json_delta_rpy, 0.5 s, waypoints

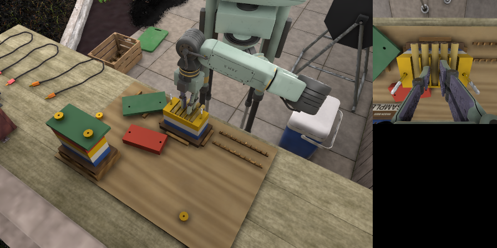R 480 -147 135, 6 -2 -100, 34 94 0, 19. Base. Camera 1076 -22 824, -59 -13 -80, -21 98 0

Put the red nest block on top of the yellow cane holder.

{"arm": {"position": {"x": 3.7, "y": -3.3, "z": 9.0}, "rotation": {"roll": -1.1, "pitch": 0.3, "yaw": 2.5}}, "base": {"forward": -0.1, "left": -0.1, "turn_left": 0.0}}
